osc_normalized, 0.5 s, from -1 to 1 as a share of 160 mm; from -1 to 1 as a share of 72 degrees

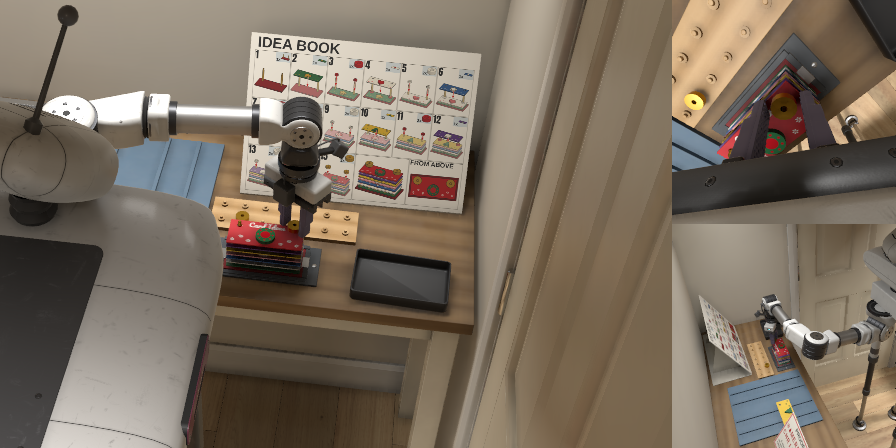R 658 -268 89, 0 0 -100, -57 -82 0, 32. Base. Camera -738 -356 1434, 72 1 -69, 8 -99 7

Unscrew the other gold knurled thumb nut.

[0.001, 0.002, -0.004, 0.000, 0.000, -0.817, 0.41, 0.000, 0.000, 0.000]
